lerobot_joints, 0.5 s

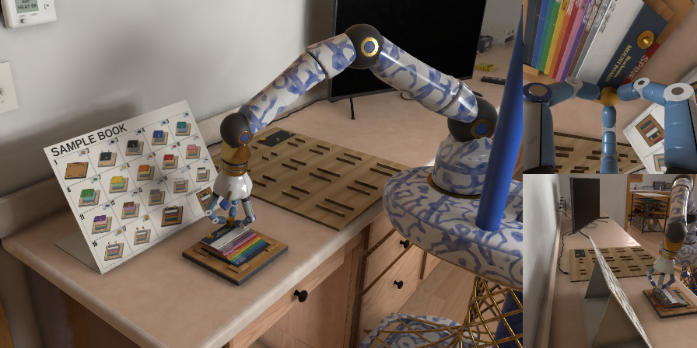R joints -43 52 16 75 -26 53 67, 442 440 814, 14 -3 -99, 99 2 14, 24, tips 0 -22 132, 16 9 132, -17 9 132. Torso joints 479. Base. Camera -313 1235 1492, 57 -69 -45, -77 -64 1
{"j1.pos": -42.9, "j2.pos": 51.7, "j3.pos": 16.0, "j4.pos": 75.4, "j5.pos": -25.6, "j6.pos": 53.2, "j7.pos": 67.0, "grip.pos": 17, "thumb_x.pos": 0.0, "thumb_y.pos": -22.1, "thumb_z.pos": 132.3, "index_x.pos": 16.3, "index_y.pos": 9.0, "index_z.pos": 132.1, "middle_x.pos": -17.0, "middle_y.pos": 8.7, "middle_z.pos": 131.9, "t1.pos": 478.5, "forward.pos": 0.0, "left.pos": 0.0, "turn_left.pos": 0.0}

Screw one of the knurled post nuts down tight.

{"j1.pos": -34.2, "j2.pos": 56.4, "j3.pos": 27.4, "j4.pos": 70.2, "j5.pos": -26.6, "j6.pos": 59.3, "j7.pos": 28.7, "grip.pos": 20, "thumb_x.pos": 0.0, "thumb_y.pos": -22.2, "thumb_z.pos": 132.3, "index_x.pos": 19.3, "index_y.pos": 11.0, "index_z.pos": 132.1, "middle_x.pos": -19.8, "middle_y.pos": 10.7, "middle_z.pos": 131.9, "t1.pos": 478.5, "forward.pos": 0.0, "left.pos": 0.0, "turn_left.pos": 0.0}
